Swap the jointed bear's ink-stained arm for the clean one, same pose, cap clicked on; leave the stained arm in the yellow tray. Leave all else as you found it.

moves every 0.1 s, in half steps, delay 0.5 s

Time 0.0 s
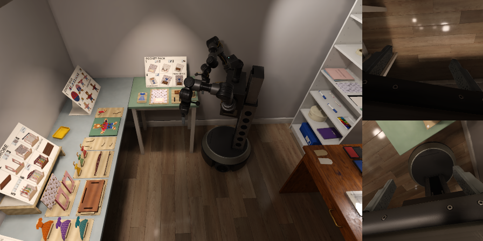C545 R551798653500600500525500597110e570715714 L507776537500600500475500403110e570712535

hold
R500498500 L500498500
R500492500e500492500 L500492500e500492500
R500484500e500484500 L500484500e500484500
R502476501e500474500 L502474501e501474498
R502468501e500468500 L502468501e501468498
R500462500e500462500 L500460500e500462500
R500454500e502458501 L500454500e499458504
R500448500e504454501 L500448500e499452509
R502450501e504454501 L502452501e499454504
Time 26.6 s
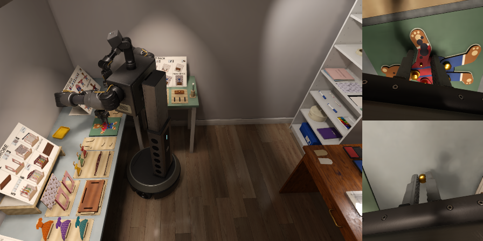C545 R334815663500600500404500472014e369710698 L336828574500600500595500467033e300730534

hold
L503482499
L500464500
L496446499500498500500
L491440496498492499500
L471458490498474499500
L451484484498454499500
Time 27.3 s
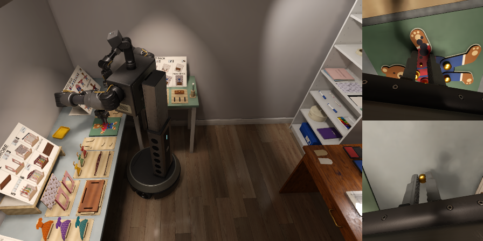C545 R334815663500600500404500472014e369710698 L336828574500600500595500467020e300730534

L432498479500438500500
L422502477500430500500
L417502477500426500500
L417502477502426501500
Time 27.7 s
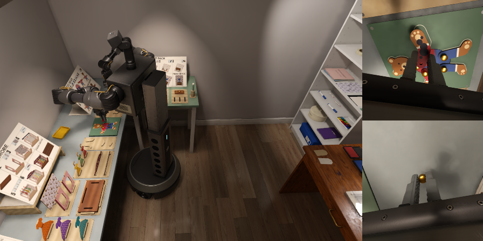C545 R334815663500600500404500472014e369710698 L336817574500600500595500470020e298722534

L418502475501424503500e494492451
L418502475499424502500e496494462
L417502477500424500500
L417502477500426500500
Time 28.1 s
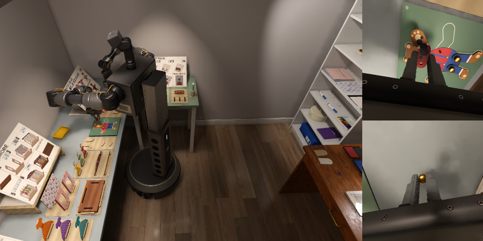C545 R334815663500600500404500472014e369710698 L322816570501600500599499511020e296720522

L417502474499426502500
L420502476499426502500
L418502475500426500500
L420502476500426500500
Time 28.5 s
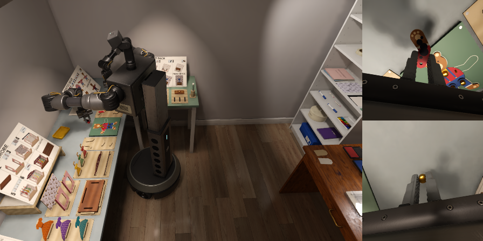C545 R334815663500600500404500472014e369711698 L305816564500600500578500563020e294720512

L416502475499424502500
L417502477499426502500
L424502477499432502500
L432502479501438503500
